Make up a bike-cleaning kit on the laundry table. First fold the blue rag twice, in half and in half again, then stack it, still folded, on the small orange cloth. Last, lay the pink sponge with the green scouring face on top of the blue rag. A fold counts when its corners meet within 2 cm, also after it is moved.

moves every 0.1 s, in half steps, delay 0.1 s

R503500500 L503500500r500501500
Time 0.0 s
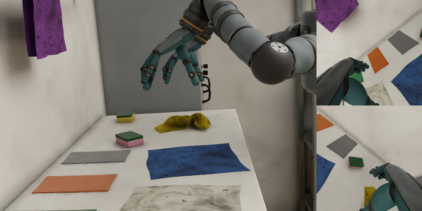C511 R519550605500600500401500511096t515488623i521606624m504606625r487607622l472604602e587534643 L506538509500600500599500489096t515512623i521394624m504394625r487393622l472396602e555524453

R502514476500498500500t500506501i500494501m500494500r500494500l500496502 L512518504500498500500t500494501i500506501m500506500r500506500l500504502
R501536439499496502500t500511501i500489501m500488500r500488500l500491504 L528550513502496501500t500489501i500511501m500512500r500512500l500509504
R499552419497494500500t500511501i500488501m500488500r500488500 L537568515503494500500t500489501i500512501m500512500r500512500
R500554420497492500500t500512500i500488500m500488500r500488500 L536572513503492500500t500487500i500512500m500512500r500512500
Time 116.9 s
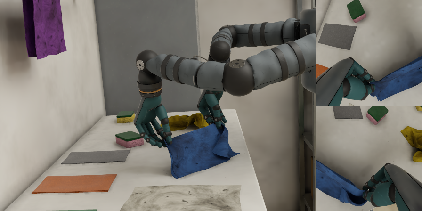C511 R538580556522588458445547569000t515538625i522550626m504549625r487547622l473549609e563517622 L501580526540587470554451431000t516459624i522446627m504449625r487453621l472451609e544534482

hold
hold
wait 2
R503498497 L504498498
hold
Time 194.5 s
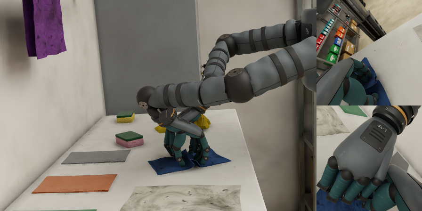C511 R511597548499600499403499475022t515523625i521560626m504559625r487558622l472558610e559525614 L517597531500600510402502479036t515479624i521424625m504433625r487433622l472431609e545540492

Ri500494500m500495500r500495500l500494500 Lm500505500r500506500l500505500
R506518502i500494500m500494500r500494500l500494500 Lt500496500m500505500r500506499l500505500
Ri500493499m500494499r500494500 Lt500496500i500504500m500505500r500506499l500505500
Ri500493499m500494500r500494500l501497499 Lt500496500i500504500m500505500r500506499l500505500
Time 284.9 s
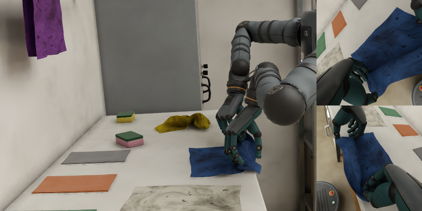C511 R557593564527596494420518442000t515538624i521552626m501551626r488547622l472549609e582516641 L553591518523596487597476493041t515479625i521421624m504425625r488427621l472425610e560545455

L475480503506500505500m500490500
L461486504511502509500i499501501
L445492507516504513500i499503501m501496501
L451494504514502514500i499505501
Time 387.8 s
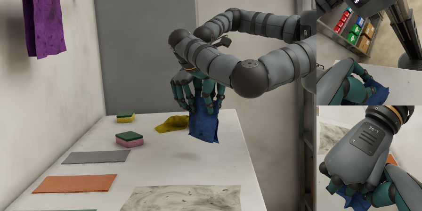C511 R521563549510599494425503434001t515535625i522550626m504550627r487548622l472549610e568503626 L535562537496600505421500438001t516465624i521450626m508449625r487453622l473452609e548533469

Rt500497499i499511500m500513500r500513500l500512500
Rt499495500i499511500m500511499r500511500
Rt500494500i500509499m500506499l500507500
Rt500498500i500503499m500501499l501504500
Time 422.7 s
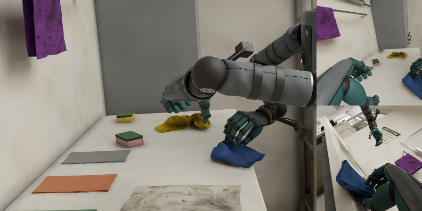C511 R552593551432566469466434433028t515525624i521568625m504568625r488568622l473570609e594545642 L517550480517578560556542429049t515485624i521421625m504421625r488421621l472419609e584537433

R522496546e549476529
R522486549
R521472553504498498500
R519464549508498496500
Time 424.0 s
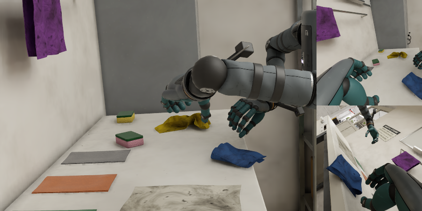C511 R556587564436573475460442429026t515526624i521567626m504567625r488567622l473569610e607534650 L517550480516579560556542429049t515485624i521421625m504421625r488421621l472419609e584537433

R471498469516506474500t500505500i500494500m500495500r500494499l500495500e418496477
R473502473517508473500t500504500i500495500m500495500r500494500l500495500
R474506479517510470500t500504500i500494500m500495500r500494500l500494500
R476512485517510470500t500505500i500495500m500495500l500495500
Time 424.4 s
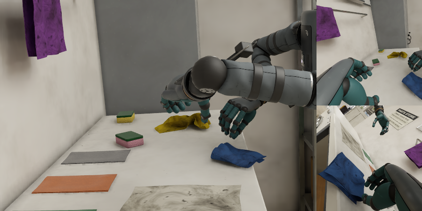C511 R550587558449585487449457426015t515532625i521561626m504562626r488560622l473564610e593533646 L517550480516579560556542429049t515485624i521421625m504421625r488421621l472419609e584537433

R479520491513510474500t500501500i500499500m500499500
R484524497508508481500t500507498i500496499m501497499
R493522505t500501500i500498500m500499500
R498516509t501508498i500495499m500497499r500495500l500496500
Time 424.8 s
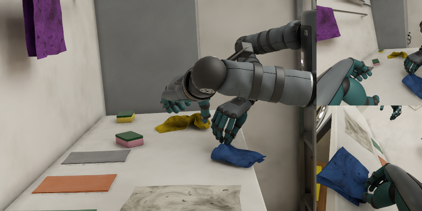C511 R545592556466594499437476426005t515537624i521556625m504558625r488557622l473559610e580529639 L517550480516579560556542429049t515485624i521421625m504421625r488421621l472419609e584537433

R497510510t501513495i500492497m500496498l500495500
R494506511t502516494i500491496m500495498r500495500l500494500
R491502511t501508497i500495498m500497499
R491500511t501505499i499496499
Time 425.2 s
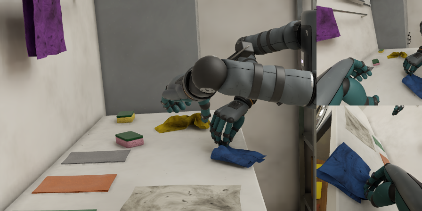C511 R544594558466594499437476426000t515545622i521553624m504553623r488552622l472553610e581529640 L517550480516579560556542429049t515485624i521421625m504421625r488421621l472419609e584537433

R494496508t501502499i499497499m500501500
R498490506t500501500i499497499m500501501r500499500
R501480506t500499500i500498499e499478504
R507466508t500498501i500499500m500501501
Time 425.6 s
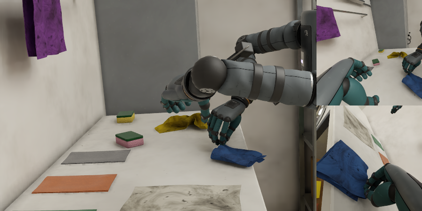C511 R542593559466594499437476426000t515543622i521553625m504554624r488551622l472552610e581527641 L517550480516579560556542429049t515485624i521421625m504421625r488421621l472419609e584537433

R512452510t500494502i500503501m500502501r500506500l500505500
R512454510t500495502
R509476505
Rm500501500r500503500l500503500
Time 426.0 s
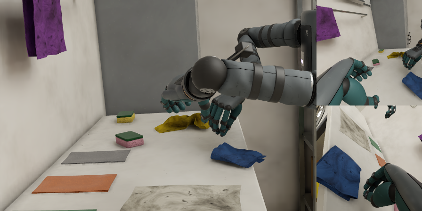C511 R544584561466594498437476426003t515538624i521556626m504555625r488555622l472556610e584521643 L517550480516579560556542429049t515485624i521421625m504421625r488421621l472419609e584537433

hold
R503500503496500502500t500498500i500503500m500503500r500503500l500504500 L508502506499500502500t500496500i500503500m500503500r500503500l500503500
R505498507484498510500t500492500i500508500m500508500r500508500l500509500 L530512527493500505500t500495500i500505500m500505500r500505500l500505500
R510498510475496518500t500487500i500513500m500514500r500509499l501510500 L552522547488502508500t500495500
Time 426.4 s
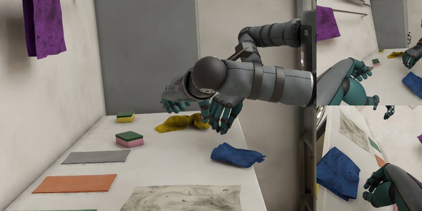C511 R544584561466594497437475427005t515537625i521557626m504557625r488557622l472559610e585522643 L517550480516579559556542429048t515485624i521422625m504421625r488421621l472419609e585537433

R513500513472496519500t500483500i500517500m500515500r500513500l500513500 L561528558485504509500t500496500i500505500m500505500r500505500l500505500
R512500510472494519500t500483500i500516500m500516500r500515500l500513500 L557532557487504510500t500496500i500504500m500505500r500505500l500505500e536438481
R512500507473494517500r500512500l500513500 L553534556487504510500i500504500m500505500r500505500l500505500
R513502506476496514500r500509500 L550538553485504509500t500496500i500504500m500505500r500505500l500505500e509404495
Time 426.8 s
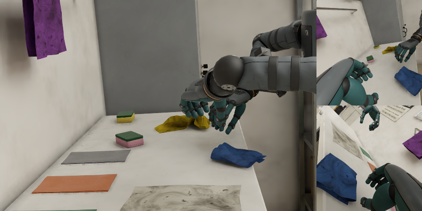C511 R546583562453585475445450433043t515518625i521576626m504575625r488574622l472575610e603531650 L530558492511586550551538423035t515479624i521428625m504429625r488428621l472426609e596520427

R516502505477496512500 L548542552485504509500t500496500i500504500m500505500r500505500l500505500e502448501
R517502504476494511500 L544540551487504510500t500496500i500504500m500505500r500505500l500505500
R520502501477494510500 L542542552487506510500t500496500i500504500m500505500r500505500l500505500
R523502498480494509500 L539542550486506511500t500496500i500504500m500505500r500505500l500505500
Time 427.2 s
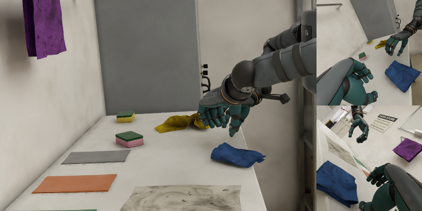C511 R549584563447575459453434441050t515514625i521579626m504579625r488580622l473581610e611534650 L540567504507592539546532417025t515474624i521433625m504435625r488434621l472432609e596515427

R532504492482494506500e501506498 L536544547486508511500t500496500i500504500m500505500r500505500l500505500e502586501
R543506486482494503500e503512497 L531544548487508513500t500496500i500504500m500505500r500505500l500505500e497596510
R548506479482494503500 L528548551485508516500t500496500i500504500m500505500r500505500l500505500e488590518
R558510473482494503500 L531556551483508515500t500495500i500505500e487590526
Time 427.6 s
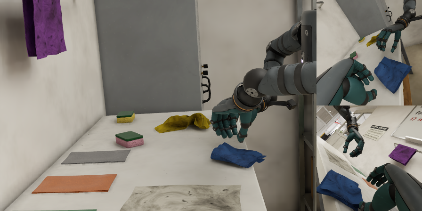C511 R556585560446566447458425449050t515514625i521579626m504579625r488580622l473581610e612537650 L547577514500596529538527411015t515470624i521438625m504441625r488440621l472438609e595534429

R559512468485496503500 L526552544484508513500t500495500i500505500e487580528
R546512468490498502500 L517542529490506510500t500495500
R534512468495500503500 L509534515495504506500t500497499m500501500
R525512469497502503500 L505530507t501487496i499506498m500504499
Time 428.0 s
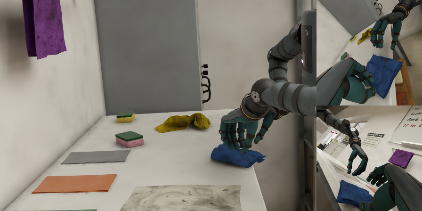C511 R567587553446559440461419456050t515514625i521579626m504579625r488580622l473581610e611544647 L551588523494598520531521407006t515464624i521443625m504443625r488443621l472441609e594547434

R518510468499502502500 L505526504t500498500i500501500m500501500
R514510467500502500500 L504520501t501492498i500504499m500502499
R511510468500502500500 L503514500t499505502i500498501m500498501
R508510468499502502500 L502510501
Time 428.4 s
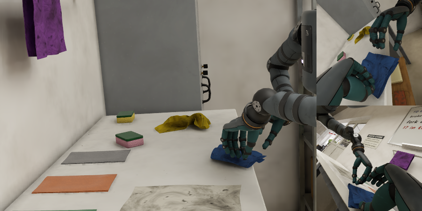C511 R570589546444558440461418458050t515514625i521579626m504579625r488580622l473581610e610552643 L552593523493598520530521407000t516458623i521446625m504446625r488443621l472441609e595549435

R504508473 L502506501
R503504487500502500500 Lm500499500
hold
hold
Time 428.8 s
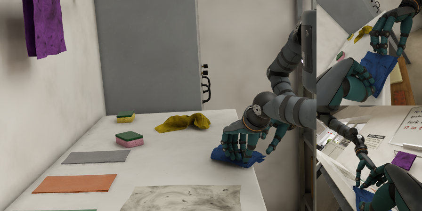C511 R571591541443557441460418459050t515514625i521579626m504579625r488580622l473581610e609556641 L552594523493598520530521407003t515463624i521444625m504444625r488443621l472441609e595550435

hold
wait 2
R501500498 L498500499
hold
hold
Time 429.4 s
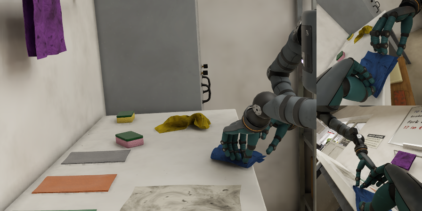C511 R571591541443557441460418459050t515514625i521579626m504579625r488580622l473581610e609556641 L551594523493598520530521407004t515463624i521444625m504444625r488443621l472441609e595550435

hold
L503500500
L503502500
hold
R500500500
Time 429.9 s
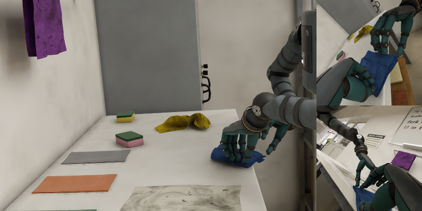C511 R571591541443557441460418459050t515514625i521579626m504579625r488580622l473581610e609556641 L551595523493598520530521407004t515463624i521444625m504444625r488443621l472441609e595550435

L502502501
hold
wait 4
L502500501
L502502501
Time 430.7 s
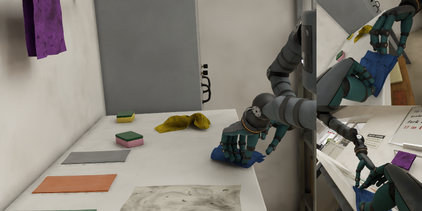C511 R571591541443557441460418459050t515514625i521579626m504579625r488580622l473581610e609556640 L551595523493598520530521407004t515463624i521444625m504444625r488443621l472441609e595550435

L502504501
hold
hold
L503502500
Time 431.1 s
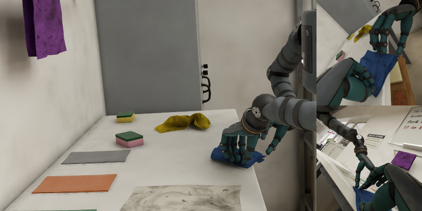C511 R571591541443557441460418459050t515514625i521579626m504579625r488580622l473581610e609556640 L551596523493598520530521407004t515463624i521444625m504444625r488443621l472441609e595550435

hold
L502502501
L502502501t501500500
hold
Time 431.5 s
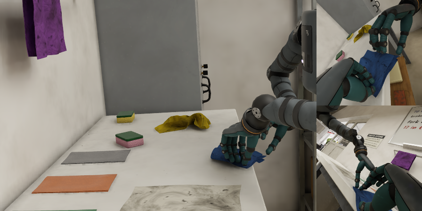C511 R571591541443557441460418459050t515514625i521579626m504579625r488580622l473581610e609556640 L551596524493598520530521407003t515462624i521444625m504444625r488443621l472441609e595551436

hold
R497506500 Lt501501500
R492512501500498500500 L502504501
R492514501
R494516501
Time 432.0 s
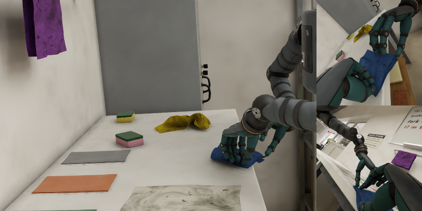C511 R569593541444557440461418458050t515514625i521579626m504579625r488580622l473581610e608556640 L551596524493598520530521407003t515462624i521444625m504444625r488443621l472441609e595551436

R494516501 Lt500502501
R493514502
R491512505 L502504501
R488510506
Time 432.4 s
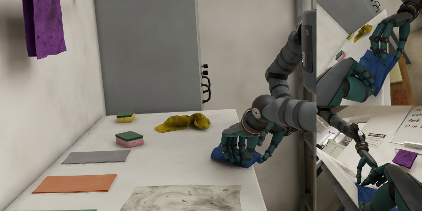C511 R568596541444557440461418458050t515514625i521579626m504579625r488580622l473581610e607557639 L551596524493598520530521407003t515462624i521444625m504444625r488443621l472441609e595551436

R483506505 Lt500503501
R482504506
R484502507
R487502507
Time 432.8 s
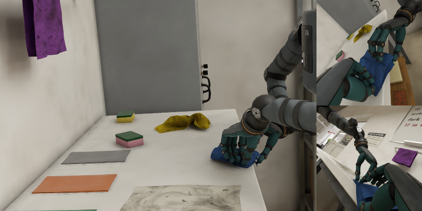C511 R564597543444557440461418458050t515514625i521579626m504579625r488580622l473581610e605557639 L551596524493598520530521407003t515462624i521444625m504444625r488443621l472441609e595551436

R493500505 L503504500
R499500502
Lt500504501
hold
R502498501
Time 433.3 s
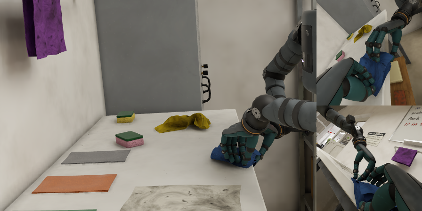C511 R562598543444557440461418458050t515514625i521579626m504579625r488580622l473581610e605557639 L551596524493598520530521407003t515462624i521444625m504444625r488443621l472441609e595551436

R502494501
R500490503500502500500
R500486503
R500482503
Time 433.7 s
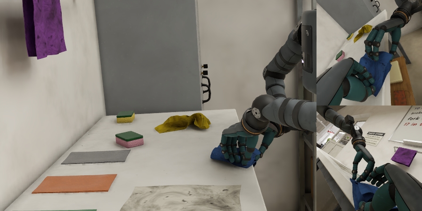C511 R562596544443557441460418459050t515514625i521579626m504579625r488580622l473581610e605556640 L551596524493598520530521407003t515462624i521444625m504444625r488443621l472441609e595551436

R500482503 Lt500505501
R502482501
R500482500
R500484500
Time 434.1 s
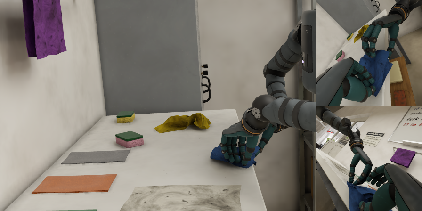C511 R561592544443557441460418459050t515514625i521579626m504579625r488580622l473581610e606554641 L551596524493598520530521407003t515462624i521444625m504444625r488443621l472441609e595551436

R500490500
hold
hold
hold
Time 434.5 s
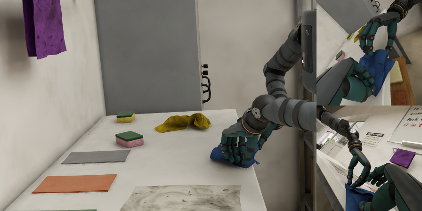C511 R561591544443557441460418459050t515514625i521579626m504579625r488580622l473581610e606553642 L551596524493598520530521407003t515462624i521444625m504444625r488443621l472441609e595551436

hold
R499500504491506495500t501504500i500498500m500499500r500495500l500497500
R498500509481512492500t501509499i500496499m500498500r500493500l500494500 Lt500505501
R498500509476516488500t500503500i500499500m500499500r500496500l500498500
R501502508474516487500t500508499i500496500m500497500r500496500l500495500
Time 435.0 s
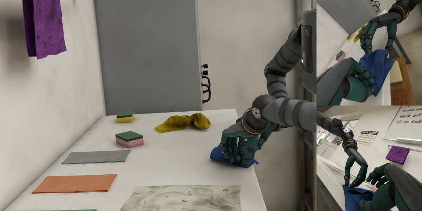C511 R561590545442553439453416472042t515520624i521576625m504578625r488575622l473577610e607555641 L551596524493598520530521407003t515463624i521444625m504444625r488443621l472441609e595551436

R501506508474516487500t499500500i500498500m500498500r499500500l500500499
R501506508477516487500t500501500i500499500m500499500r500497500l500496499
R501506508480514489500t500507499i500496500m500498500r500497500l500497500e500512490
R503506505484510492500t500504500i500495500m500495500r500496500l500496500
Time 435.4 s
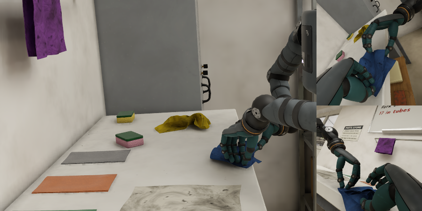C511 R560591547439548436443418493039t515522624i521574625m504576625r488572622l473574609e608559638 L551596524493598520530521407004t515463624i521444625m504444625r488443621l472441609e595551436

R503506503
R506504499t500502501i500495500m500495500r500496500l500496500
R506502499i500496500m500495500
R506504499t500503500i500495500m500495500r500495500l500495500
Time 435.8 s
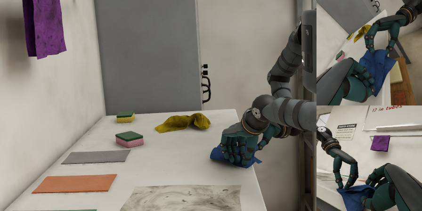C511 R561592548439547436441419497027t515526625i521568625m504570625r487568622l473570609e608560637 L551596524493598520530521407004t515463624i521444625m504444625r488443621l472441609e595551436

R506506499t500504500m500495500
R504504501t500504500i500496500m500495500r500496500l500496500
R504504501t500504499i500498500m500499500r500495500l500496500 Lt500505502
R504504501t500511497i500494498m500498499r500495500l500495500
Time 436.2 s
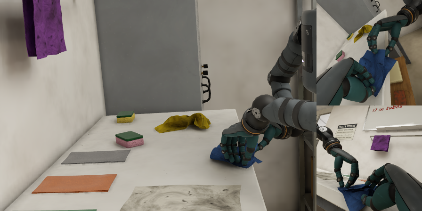C511 R562594548439547436441419497019t516530625i521563625m504564625r487563622l473565609e609560637 L551596524493598520530521407004t515463624i521444625m504444625r488443621l472441609e595551436

R506502499t501518494i500490497m500495498r500495500l500495500
Rt501518494i500490497 L503506500
hold
Rt501508498r500499500l500499500
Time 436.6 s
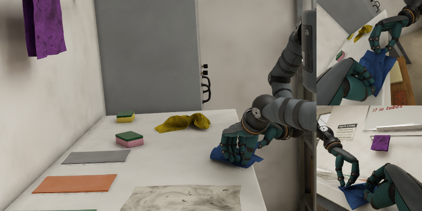C511 R562594548439547436441419497003t516542621i521557624m504561624r487558622l473560609e609560637 L551596524493598520530521407003t515463625i521444625m504444625r488443621l472441609e595551436

Rt500504499i500497499r500499500
R502500501t500501500i500498500m500499500l500499500 L503504500
Rt499498501i500499501m500499501r500498500l500498500 Lt500506501
R504500498502498501500t499496502i500500501m500500501
R508500496505496504500t499496501 Lt500505500
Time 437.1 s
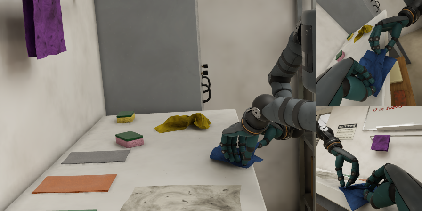C511 R562594548439547436441419497004t516540622i521558625m504561625r487557622l472558609e609560637 L551596524493598520530521407004t515463625i521444625m504444625r488443621l472441609e595551436

R511500493508496506500m500499500r500498500l500498500 L504506498
R512500492508494509500
R515502491508494509500t500499501
R513502493507494508500t500499501 L501506498
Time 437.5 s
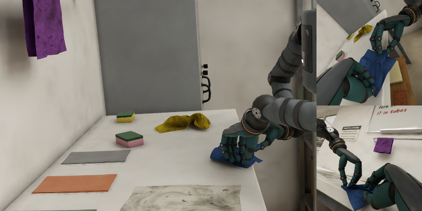C511 R564594546439547436446416490007t515537623i521558625m504560625r487555622l472556609e609560637 L551596524493598520530521407004t515463624i521444625m504444625r488443621l472441609e595551436

R508502496505496504500
Rt500496500i500504500m500502500r500507499l500507500 Lt501499500i500502499m500501499r500505500l500505500
Rt500495500m500503500l499508500 Lt501493498i500505498m500502499r500506500l500506500
Rr500507500l500507500 Lt502488496i500508497m500504498
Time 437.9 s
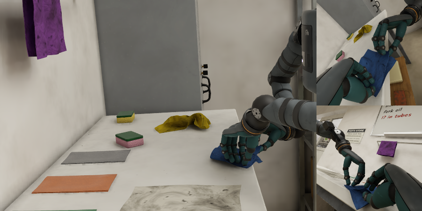C511 R565594545439547436448416486010t515535624i521559625m504560625r487558621l472559609e609560637 L551596524493598520530521407002t515462623i521445625m504444625r488445622l472443609e595551436

Rl500504500 Lt501487496
Lt501491497
L503502503t501494498m500501500r500501500l500501500
Rt500499500i500502500m500501500r500502500l500501500 Lt501494498m500501500
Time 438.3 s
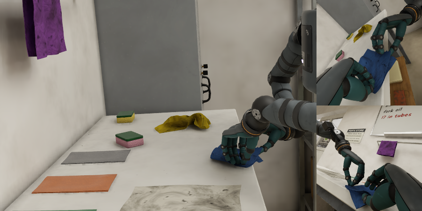C511 R565594545439547436448416486016t515531624i521562625m504563625r487562622l472565609e609560637 L551597524493598520531521407000t515455622i521447624m504447623r488449621l472447609e595551436

R501500498502498504500t500493500i500507500m500507500r500507500l500507500 L502504501t501497499i500504499r500501500l500501500
R501498498508494509500i500507500r500507500 Lt501500500i500503500m500500501r500501500
R500498497511492512500 Lt501502501i500502500m500499501l500501500
R498500496510492510500 Lt501502501i500501500r500501500
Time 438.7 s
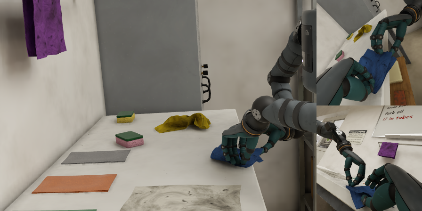C511 R565594545439547436452414482028t515526624i521568625m504569625r487569622l472571609e608560637 L551597524493598520530521407000t515457622i521448625m504447624r488450621l473448609e595551436

R500506497507494508500 Lt500502501l500501500
R501510498503498505500 L503504500t500502501r500501500
R500510500 Lt500503501
R499510502 Li499500500
